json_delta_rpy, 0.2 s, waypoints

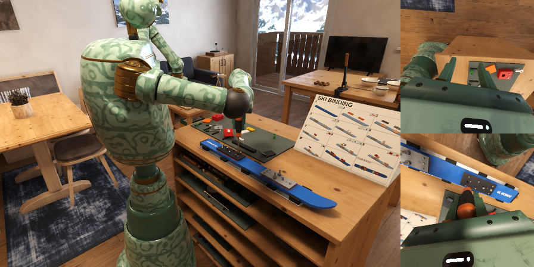R 437 -33 198, 1 -1 -100, -90 44 -1, 29. L 210 522 184, 0 0 -100, 94 34 0, 50. Base. Camera 141 -987 653, 11 89 -44, 99 -15 -4

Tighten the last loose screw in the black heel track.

{"right": {"position": {"x": 0.6, "y": 0.0, "z": 4.9}, "rotation": {"roll": 0.1, "pitch": -0.1, "yaw": -0.1}, "grip": 0.19}, "left": {"position": {"x": 0.0, "y": -0.1, "z": 0.0}, "rotation": {"roll": -0.1, "pitch": 0.0, "yaw": 0.3}}}
